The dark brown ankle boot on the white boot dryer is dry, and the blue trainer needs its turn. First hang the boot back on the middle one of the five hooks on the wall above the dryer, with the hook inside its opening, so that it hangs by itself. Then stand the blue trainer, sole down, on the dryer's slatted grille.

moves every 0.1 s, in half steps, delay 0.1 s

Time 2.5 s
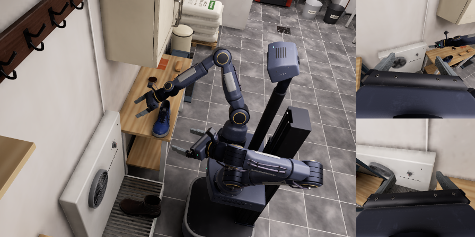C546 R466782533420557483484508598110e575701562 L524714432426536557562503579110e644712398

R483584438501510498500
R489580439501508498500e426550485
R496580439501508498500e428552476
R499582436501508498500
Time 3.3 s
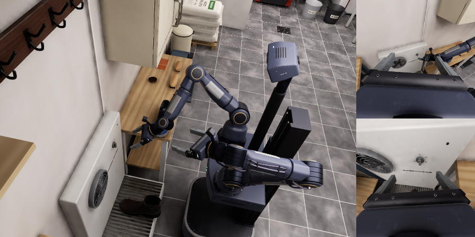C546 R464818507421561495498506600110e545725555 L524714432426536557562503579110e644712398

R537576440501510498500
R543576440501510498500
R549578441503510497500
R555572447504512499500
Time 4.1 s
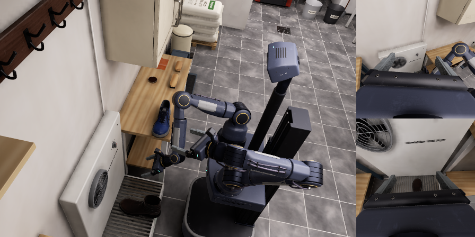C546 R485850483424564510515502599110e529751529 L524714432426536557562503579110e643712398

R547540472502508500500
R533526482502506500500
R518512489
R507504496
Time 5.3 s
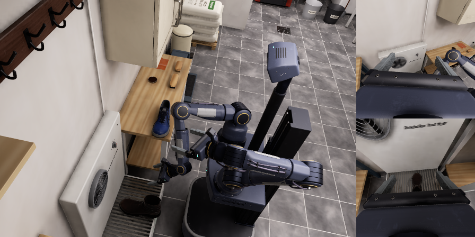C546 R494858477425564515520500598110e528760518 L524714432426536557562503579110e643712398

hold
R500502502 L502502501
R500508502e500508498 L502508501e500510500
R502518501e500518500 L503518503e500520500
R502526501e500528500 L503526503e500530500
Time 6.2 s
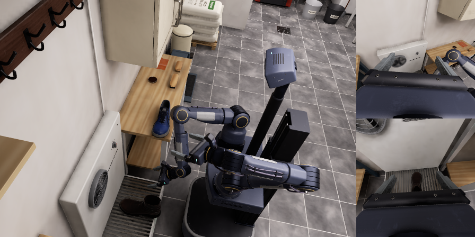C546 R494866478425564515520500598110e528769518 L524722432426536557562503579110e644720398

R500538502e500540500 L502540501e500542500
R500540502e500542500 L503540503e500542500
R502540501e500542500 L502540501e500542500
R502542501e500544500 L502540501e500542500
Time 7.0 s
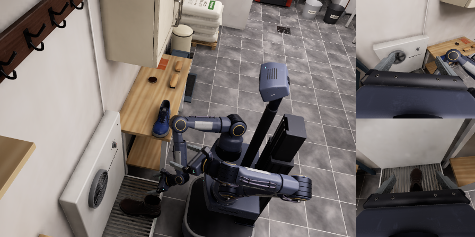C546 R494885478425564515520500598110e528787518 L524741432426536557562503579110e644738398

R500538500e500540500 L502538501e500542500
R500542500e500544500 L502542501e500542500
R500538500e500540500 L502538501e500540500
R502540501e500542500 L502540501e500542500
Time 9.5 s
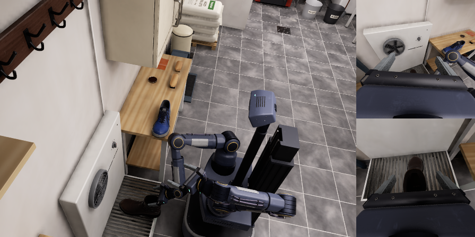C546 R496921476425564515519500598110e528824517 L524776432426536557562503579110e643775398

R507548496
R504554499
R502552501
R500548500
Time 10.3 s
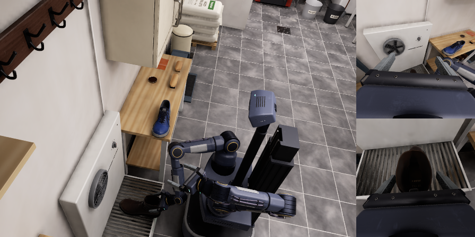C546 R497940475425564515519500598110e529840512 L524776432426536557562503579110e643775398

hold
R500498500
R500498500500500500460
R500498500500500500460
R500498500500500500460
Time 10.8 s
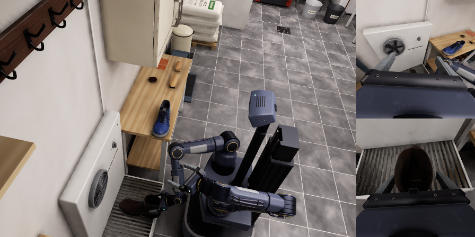C546 R497941475425564515519500598110e529841512 L524776432426536557562503579110e643775398

hold
R500498500500500500460
R500498502500500500460
R501500504500500500490
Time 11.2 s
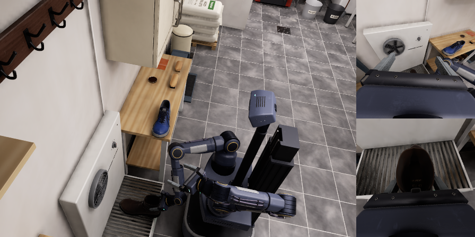C546 R497941475425564515519500598077e529841512 L524776432426536557562503579110e643775398

R501500504500500500490
R500500502500500500490
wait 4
R495494503499500496500
R487486505498500492500
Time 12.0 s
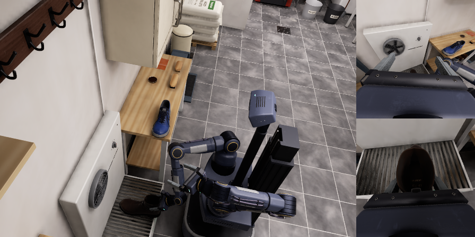C546 R497941475425564514519500598077e529841512 L524776432426536557562503579110e643775398

R473472507496502484500
R463460507494502477500
R453450509495502470500
R449444510494502466500
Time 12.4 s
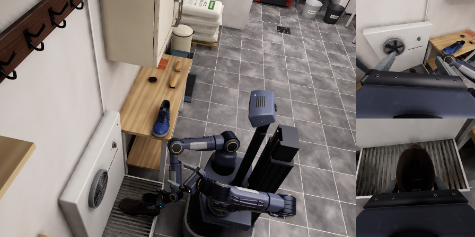C546 R494937476431571513519500598077e528834518 L524776432426536557562503579110e643775398

R451440510494502468500
R455436511493500473500 L503500503
R463428507495500479500 L501500504499502504500
R466420504496500483500 L499498506498504509500
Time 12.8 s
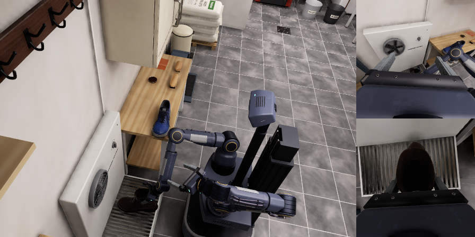C546 R483925478453588510520500598077e527822529 L524777432426536557562503579110e643775398

R470420503496500484500 L498498509495508514500
R471420507495500487500 L495496514493512520500
R477418508493500489500 L492498518490516527500
R483416506490498492500 L491498521489518531500
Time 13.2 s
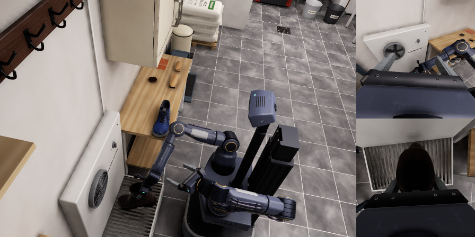C546 R476909479467594507520500598077e529816535 L523776434426531560566511575110e643777393

R494410508483498496500 L491498521489520531500
R501404512475500500500 L491498521489520531500
R509400512468500504500 L491498521490518533500
R515398511463500507500 L491498521490518533500
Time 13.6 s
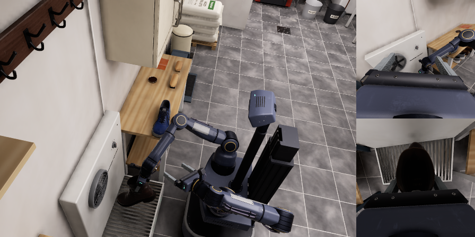C546 R474891481472596494519511598077e532808545 L521776438430519569570532563110e637781382

R517398512463500507500 L493498520489518531500
R517402512465500507500 L493498520489518530500
R517400512463500507500 L493498520489518531500e444532446
R519396512463500507500 L493498520489518531500
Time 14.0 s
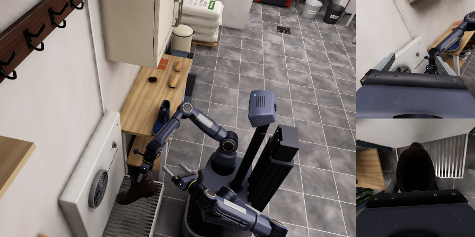C546 R478870483468590469517538591077e541801564 L518776442436509577568553550110e628787370

R520392514461500508500e547502573 L493500520489518531500
R520390514459500508500 L493500520489518531500
R521392518459500508500 L493500520490520533500
R523390519461498508500 L495500520488520534500
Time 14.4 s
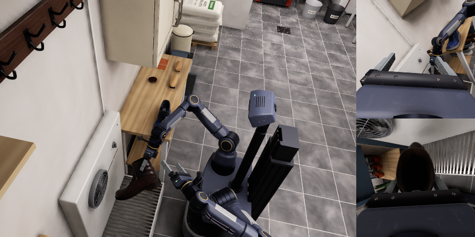C546 R481852486466578448515559579077e551801579 L517776446445502584561570538110e615794360

R526390522458496506500 L494500518489518531500
R529390526458494506500 L494500518489516530500
R530392530458494506500 L494500518489518530500
R532388531458494506500 L495502520489520531500
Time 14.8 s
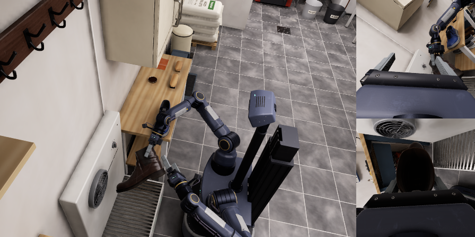C546 R487827491465557426510581558077e560805591 L514777450459497591544587523110e601800354

R532390531458494506500 L494502518489518531500
R532386531456494505500 L494502518490518533500e430528492
R530388532456494505500 L495502520490518533500e431526496
R530390532458494504500e499564513 L492504518489518531500e435520502
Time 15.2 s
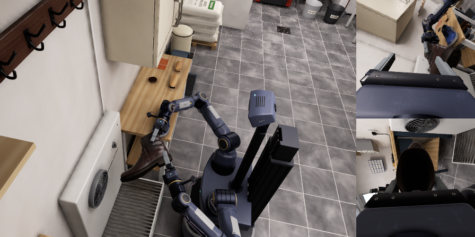C546 R494804498468533411505594534077e566814599 L513777454473496596525596511110e587805352

R530398532460494506500e489566505 L496504515488516528500
R526410529464496505500e490554502 L497502513491514523500
R519432520472496503500 L498500511494510518500
R513456513480498501500e489532497 L499500506497506511500
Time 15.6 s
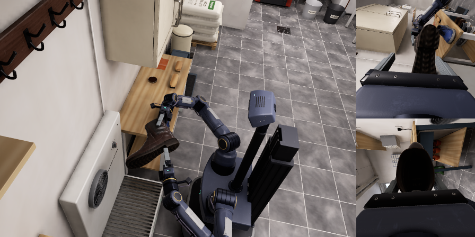C546 R500784504472509405501600509077e565824601 L511778457486499599505600502110e575809352

R506478507488498501500e488522495 L500500502499504504500
Re496514499
R502494500494500501500
R502496500492500502500
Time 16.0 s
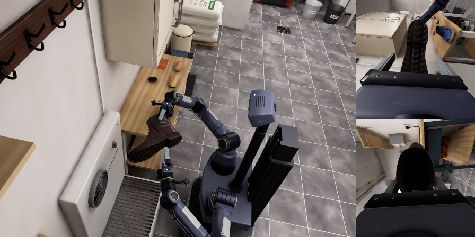C546 R501778506473502404500600502077e564827600 L511778458489500599500600500110e572809353

hold
R502494500494500501500 L502498501
hold
R502496501494500501500
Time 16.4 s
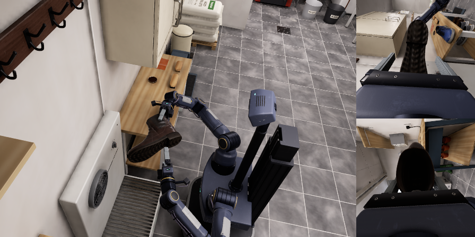C546 R501778506473501404500600501077e564828600 L511778458489500599500600500110e572809353

R502496501
hold
hold
R502494500 L504498499
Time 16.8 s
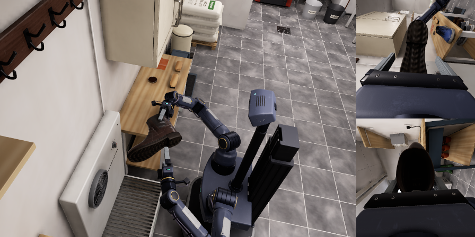C546 R501778506473500404500600500077e564828600 L511778458489500599500600500110e572809353

R504494499 L504496501
hold
hold
hold
L499500506
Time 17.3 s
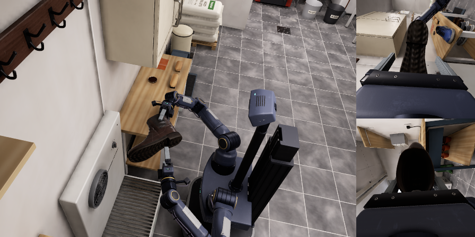C546 R502778506473500404500600500077e564828600 L511778458489500599500600500110e572809353

L496500515499500502500
L491500529499502502500
L487500538500502502500
L485500549502502501500
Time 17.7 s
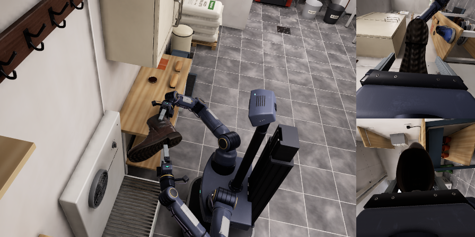C546 R502778506473500404500600500077e564828600 L510778463490500599499600500110e569808354

L487500555500502502500
L489500556
L492498551500500502500
L496498550
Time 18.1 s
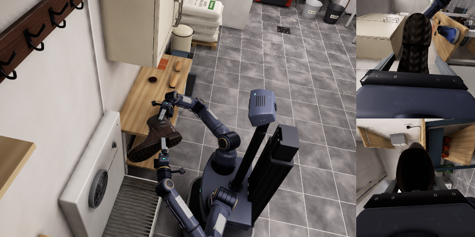C546 R502778506473500404500600500077e564828600 L506779474491499600498600501110e560805358

L497498546
L499498539
L499498531e480496517
L501498522
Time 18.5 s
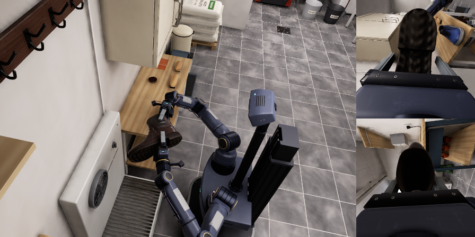C546 R502778506473500404500600500077e564828600 L506778483491499600498600501110e554802363

L499498515
hold
hold
L502498500500500500460
L502498500500500500460
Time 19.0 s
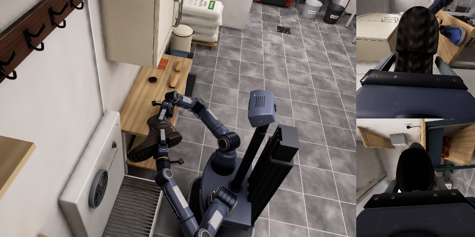C546 R502778506473500404500600500077e564828600 L505778486491499600498600501110e552801365

L502498501500500500460
hold
L504500499500500500460
L504500499500500500490
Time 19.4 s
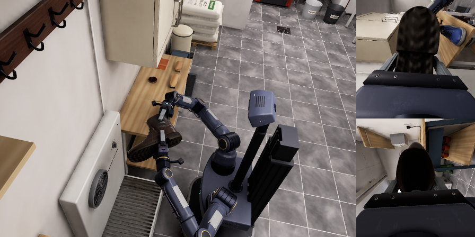C546 R502778506473500404500600500077e564828600 L505778486491499600498600501091e552801365

L502500500500500500490
L502498500500500500490
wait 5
R502496500498500500533
hold
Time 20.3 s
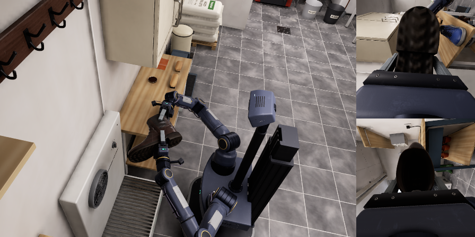C546 R502778506473501404500600501077e564828600 L505778486491499600498600501091e552801365

hold
hold
hold
hold
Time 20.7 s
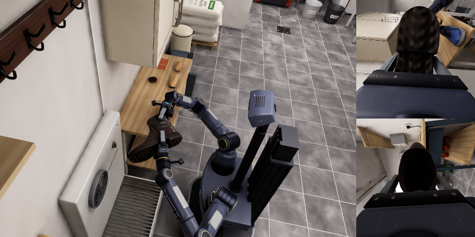C546 R502778506473500404500600500101e564828600 L505779486491499600499600501091e552801365

hold
hold
R503500505 L501496496
R505498513 L499496488
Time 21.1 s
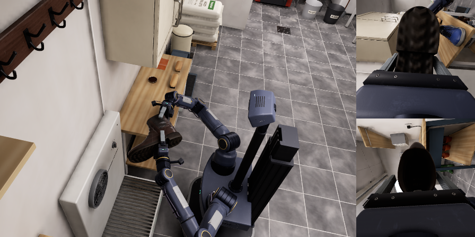C546 R502778506473500404500600500110e564828600 L505779486491499600499600501091e552801365

R509498529 L498496476
R516498548 L495494462
R517500560502502500500 L490484457505498497500
R515504562506504501500 L486472460511494493500
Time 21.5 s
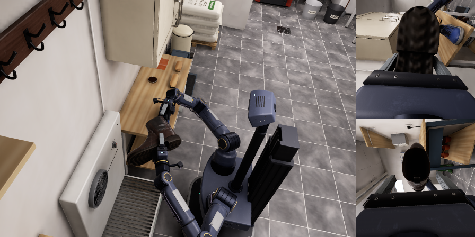C546 R504778513473500404500600500110e567830602 L504778480491499600499600501091e554803363

R509510553510506500500 L482456467516490488500
R501514537518510500500 L479440480520486483500
R491522521527514500500 L476430487524484480500
R483526508531516501500 L477428491526482479500
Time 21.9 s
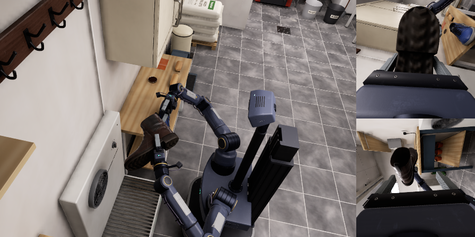C546 R504780523467510406501599510110e574828606 L499768474481488597510598514091e558803361

R480528501533518500500 L475428492526482479500
R478528501535520500500 L475428492528482479500
R478528503535522500500 L475428492528482479500
R478528503533520500500 L477432491526482479500
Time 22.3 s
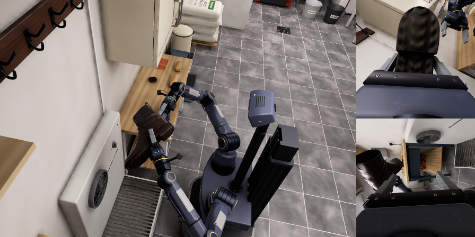C546 R500787524455532416504594534110e579816606 L494754472466474590523591535091e559798362

R480528503535520500500 L477428489526482479500
R480526503535520500500 L477430489526484479500
R480526503535520500500 L477432489526484479500
R481526505535520500500 L479434489526482481500
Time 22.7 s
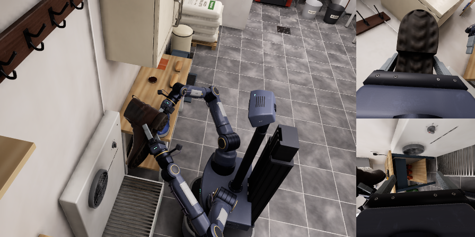C546 R495793525444551435511583555110e583803603 L488739470450464579532577555091e561791366

R481526507533520500500 L479436489524482482500
R481524505533520500500 L477434489524484480500
R481524505535520500500 L477432489526484479500
R483524506535520500500 L476434487526482479500
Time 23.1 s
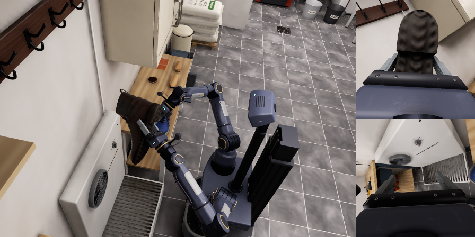C546 R490799526437565458520567572110e585789597 L482726468435460564535559572091e566780372

R483524508535520500500 L476434487525482477500
R483522508533520500500 L479434489525482477500
R483520506531518501500 L481438488524484480500
R487516505527516500500 L483450490519486485500
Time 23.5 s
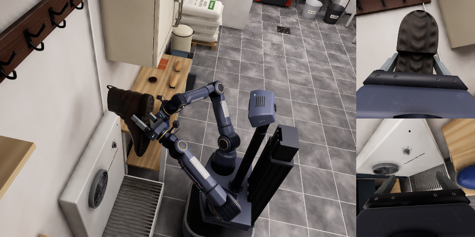C546 R486804527433572485532547582110e584778587 L477713465420462547533538586091e576765386

R489512505523514501500 L487454489518488488500
R491510504521512501500 L491454490516488488500
R491512506523514501500 L487452489517486486500e563458684
R489514505527516500500 L487448491519486485500e529482695
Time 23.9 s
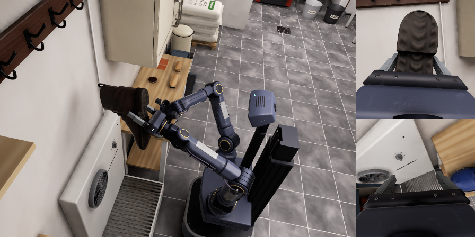C546 R483807528432573504540532586110e580773580 L473704463413466535529523593091e592752412

R486516503531516499500 L482448486522484482500e492504697
R485518506531518501500 L485450496520486483500e457522663
R485518506531518501500 L488458493518488488500e445524604
R487514505529516499500 L493472496513492493500
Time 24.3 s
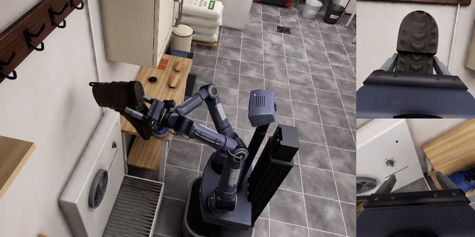C546 R480811530434570529552513585110e572771572 L469694461406475522521506598091e592751451

R492510502523512501500 L497482497507496496500
R496506501515508501500
R500502500508506500500
R500498500
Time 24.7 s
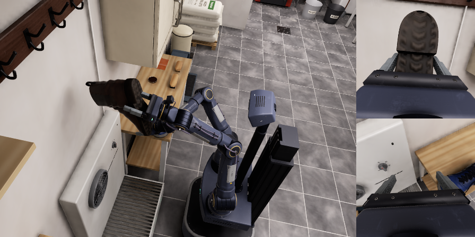C546 R478814530438565544558501581110e565772565 L468691461404477518518501598091e585754458

hold
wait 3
R502500500
R502502500 L503498497
hold
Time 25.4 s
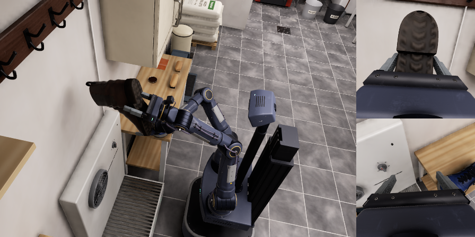C546 R478814530438565545559501581110e564773564 L468691461404477518518501598091e585754458

hold
hold
hold
R502494500 L504490499
R502486500e497494503 L504484499e498488500
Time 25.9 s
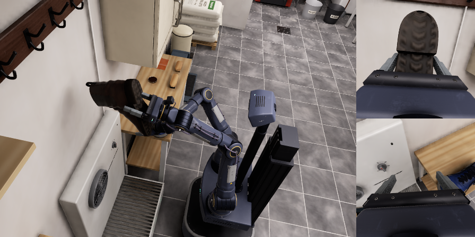C546 R478814530438565545559501581110e564773564 L469692461404477518518501598091e586754457

R502478500e495484503 L502478500e500478500
R500472500e497474503 L502470500e500470500
R500466500e498468500 L502464500e498466500
R502460500e500460500 L504458499e498460500
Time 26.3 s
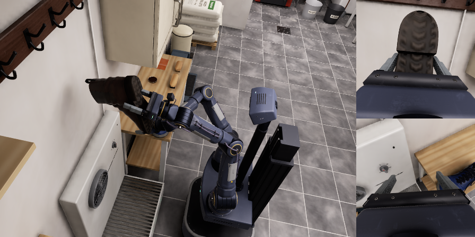C546 R478809530438565545559501581110e563769565 L469687461404477518518501598091e586750457

R502454500e500458500 L504452499500500502500e496460501
R502446500e502456500 L504444499e490460500
R502446500e502456500 L502444500e487460499
R502452500e500458500 L502450500e494458499
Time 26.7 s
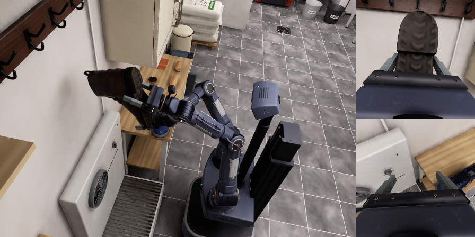C546 R478799530438565545559501581110e564761565 L469676461405476518518501598091e585741458

R502456500e498458500 L502454500e496458501
R502456500e498458500 L504454499e498456500
R502456500e500458500 L504456499e498458500
R502458500e498458500 L504456499e500458500
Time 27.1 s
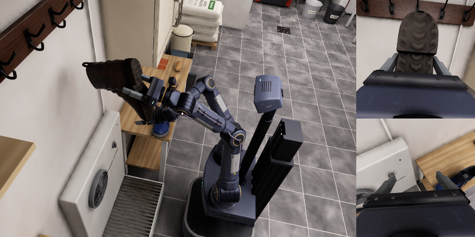C546 R478790530438565545559501581110e564751564 L469667461405476518518501598091e584732458

R502458500e498458500 L502456500e498458499
R502456500e498458500 L502452500e496458499
R502456500e498458500 L502454500e496458499
R501458498e498460500 L504456499e498458500
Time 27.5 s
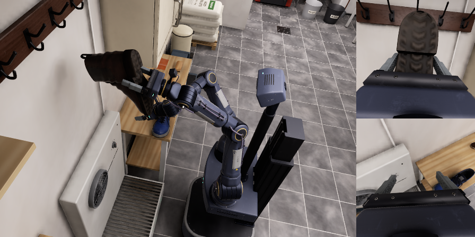C546 R478781530438565545559501581110e564742564 L469658461405476518518501598091e584723457

R502460500e498460500 L504458499e500458500
R502456500e500458500 L504454499e496458501
R502454500e500456500 L502452500e496458501
R502454500e500458500 L502452500e494458499
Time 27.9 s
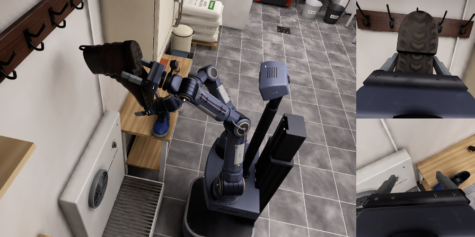C546 R478773530438565545559501581110e564733564 L469650461405476518518501598091e585714458

R502456500e500460500 L502454500e496458499
R502456500e498460500 L504454499e498458500
R502458500e498458500 L504456499e500458500
R502456500e500460500 L504456499e498458500
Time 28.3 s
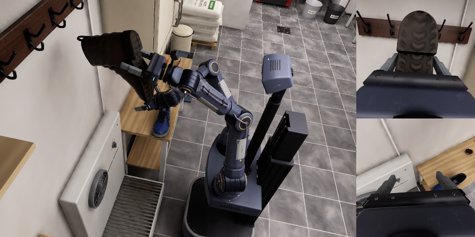C546 R477762530438565545559501581110e564724564 L469640461405476518518501598091e584705458

R502456500e500460500 L504456499e496458501
R504458499e498460500 L504456499e498458500
R504458499e498460500 L504456499e498458499
R502458500e498460500 L504456499e498458499
